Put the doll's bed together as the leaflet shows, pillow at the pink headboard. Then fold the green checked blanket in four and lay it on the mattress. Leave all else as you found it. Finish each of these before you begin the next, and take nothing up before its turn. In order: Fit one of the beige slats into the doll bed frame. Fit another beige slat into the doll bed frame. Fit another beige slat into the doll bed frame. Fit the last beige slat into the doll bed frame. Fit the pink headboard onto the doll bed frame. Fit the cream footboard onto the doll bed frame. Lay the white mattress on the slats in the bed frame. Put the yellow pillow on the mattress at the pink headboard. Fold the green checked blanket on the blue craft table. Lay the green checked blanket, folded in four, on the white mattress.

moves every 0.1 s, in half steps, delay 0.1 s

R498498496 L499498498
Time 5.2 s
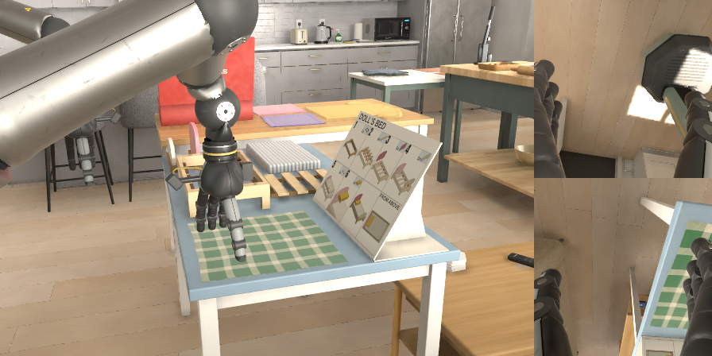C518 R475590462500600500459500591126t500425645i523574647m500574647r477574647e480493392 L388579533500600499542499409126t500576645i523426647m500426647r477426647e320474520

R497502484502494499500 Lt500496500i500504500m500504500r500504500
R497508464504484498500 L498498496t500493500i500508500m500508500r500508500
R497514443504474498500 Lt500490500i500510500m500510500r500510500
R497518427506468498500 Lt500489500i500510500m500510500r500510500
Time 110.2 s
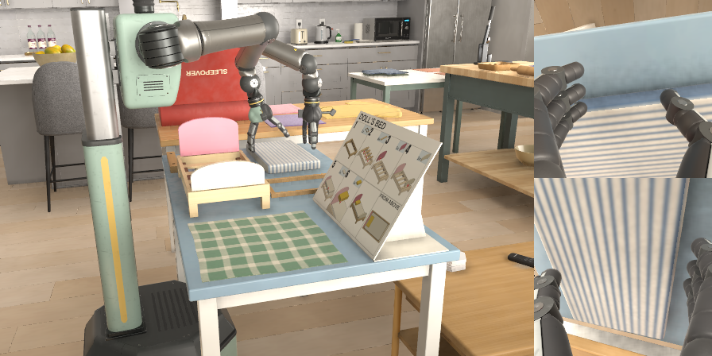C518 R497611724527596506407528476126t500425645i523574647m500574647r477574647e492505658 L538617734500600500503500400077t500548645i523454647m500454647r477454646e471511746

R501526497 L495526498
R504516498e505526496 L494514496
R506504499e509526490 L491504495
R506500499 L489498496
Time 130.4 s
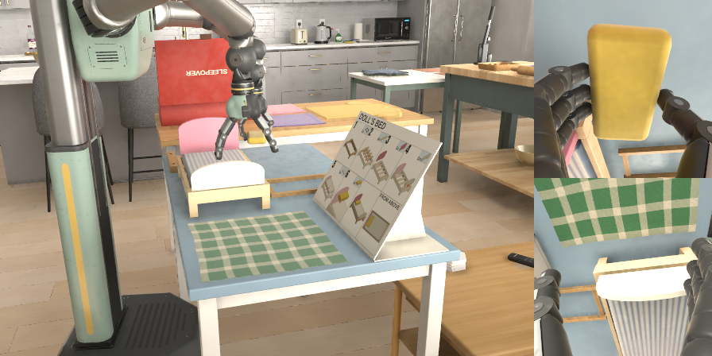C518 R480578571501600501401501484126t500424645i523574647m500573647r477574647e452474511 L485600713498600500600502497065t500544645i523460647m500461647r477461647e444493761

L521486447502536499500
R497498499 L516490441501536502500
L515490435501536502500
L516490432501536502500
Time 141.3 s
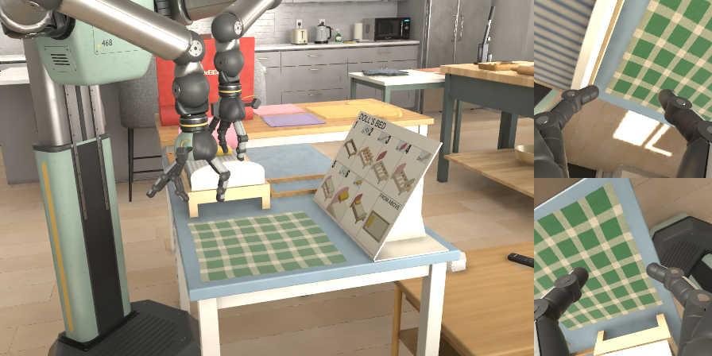C518 R458588512500600500401500511058t500456645i523603629m500531646r477601631e399478484 L470580577498600503558504419058t500545645i523398629m500469647r477398629e496478638

R544512505500490500500t500510500 L512504488497464499500t500491500e498504494
R544512505499490498500t500511500 L515504489499464498500t500490500e500512496
R544512505499488498500t500503499m500495499 L515506489499464498500t500498499m500504499e499514494
R544514505500488500500t500510498i500496503m500481495r500499500 L515506489499464498500t500490497i500503503m500517495r500503503
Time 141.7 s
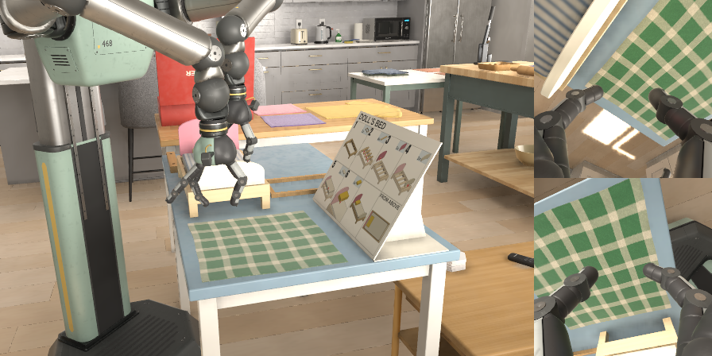C518 R467591513500600500400500503044t500466645i523603629m500528646r477601631e407480489 L474582574498600502578503438045t500535645i523398629m500472646r477398629e496480637

R544512505500488500500t500502500i500500499m500500501r500502498 L514504487500464500500t500497499i500499500m500500501r500499500e499502492
R542512506499488498500t500502500i500501499m500501501r500502498 L512506488498464501500t500498500m500497501e494492487
R542512506499490498500t500501501m500509502r500503498 L512512488499464498500t500498501m500492502e497500488
R544512505498490501500r500504496 L514516487499464498500t500498501e497514488
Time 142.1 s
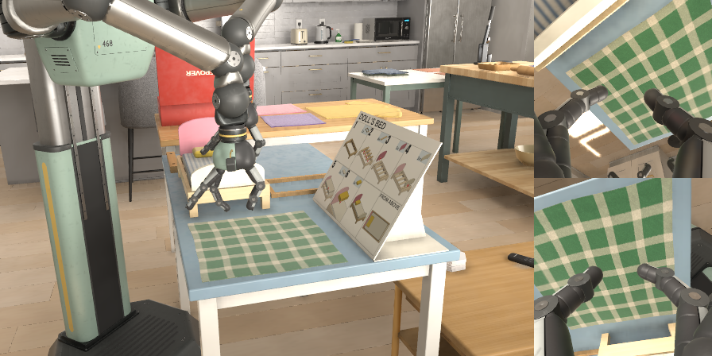C518 R477595513500600500400500494036t500470644i523602629m500523646r477599632e415482495 L477584571498600501592502462038t500531644i523398630m500476646r477399630e496480635

R544512505498488501500r500503497 L514522487499464498500r500498498
R542514506500488500500 L515530489499464498500
R541510504499490498500 L514534487499462498500m500499500
R535510505499490498500 L512538488499464498500
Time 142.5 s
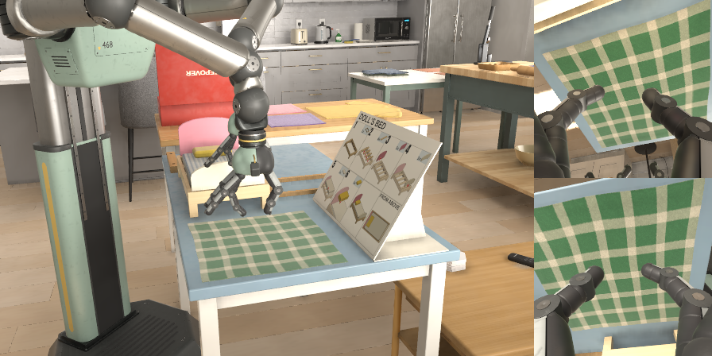C518 R487598514500600500401500485038t500471645i523603629m500527646r477602629e423486503 L481589568499600500599501489038t500529645i523399630m500473646r477399631e495484633

R530508504500492500500 L512542488499466498500
R525506502500494500500 L513540490499466498500
R519504505499494498500 L509532492499472498500
R512502503499496498500e512520517 L506522493499482498500
